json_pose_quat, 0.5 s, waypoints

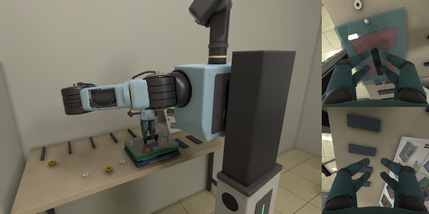R 358 -182 923, 0 0 -100, 100 5 0, 22, tips 18 -19 131, 19 19 131, -19 19 131, -19 -19 131. L 337 118 904, -1 0 -100, 93 -37 -1, 24, tips 19 20 130, 19 -20 131, -19 -20 131, -19 20 130. Base. Camera -348 529 1267, 78 -56 -27, -59 -81 -1
{"right": {"position": [0.358, -0.182, 0.923], "rotation": [0.000, 0.690, 0.724, 0.000], "gripper": 0.022, "thumb": [0.018, -0.019, 0.131], "index": [0.019, 0.019, 0.131], "middle": [-0.019, 0.019, 0.131], "ring": [-0.019, -0.019, 0.131]}, "left": {"position": [0.337, 0.118, 0.904], "rotation": [0.002, -0.826, -0.563, 0.005], "gripper": 0.024, "thumb": [0.019, 0.020, 0.130], "index": [0.019, -0.020, 0.131], "middle": [-0.019, -0.020, 0.131], "ring": [-0.019, 0.020, 0.130]}, "base": [0.000, 0.000, 0.000]}

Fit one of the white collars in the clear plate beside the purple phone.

{"right": {"thumb": [0.018, -0.019, 0.132], "index": [0.019, 0.019, 0.132], "ring": [-0.019, -0.019, 0.132]}, "left": {"position": [0.333, 0.176, 0.915], "rotation": [0.003, -0.983, -0.186, 0.002], "thumb": [0.019, 0.020, 0.131], "middle": [-0.019, -0.021, 0.131], "ring": [-0.019, 0.020, 0.131]}}
